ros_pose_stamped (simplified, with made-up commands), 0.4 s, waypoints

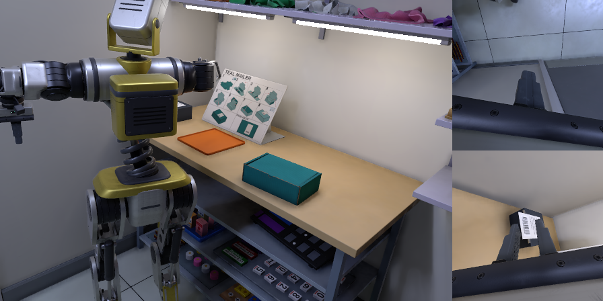R 632 -245 154, 82 -43 -38, 15 -48 87, 26. L 270 343 133, 0 0 -100, 0 100 0, 0. Base. Camera -1083 275 660, 80 -44 -40, -45 -89 8
right_pose: {position: {x: 0.6325, y: -0.2452, z: 0.1542}, orientation: {x: 0.776, y: 0.297, z: 0.368, w: 0.417}}
right_gripper: {position: 0.0260}
left_pose: {position: {x: 0.2703, y: 0.3432, z: 0.1332}, orientation: {x: 0.000, y: 1.000, z: -0.001, w: 0.000}}
left_gripper: {position: 0.0000}
base: {forward: 0.0000, left: 0.0000, turn_left: 0.000}

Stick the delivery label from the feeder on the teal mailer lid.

right_pose: {position: {x: 0.6702, y: -0.2761, z: 0.0942}, orientation: {x: 0.745, y: 0.307, z: 0.361, w: 0.470}}
left_pose: {position: {x: 0.2706, y: 0.3431, z: 0.1331}, orientation: {x: 0.000, y: 1.000, z: -0.001, w: 0.000}}
base: {forward: 0.0002, left: 0.0000, turn_left: 0.000}
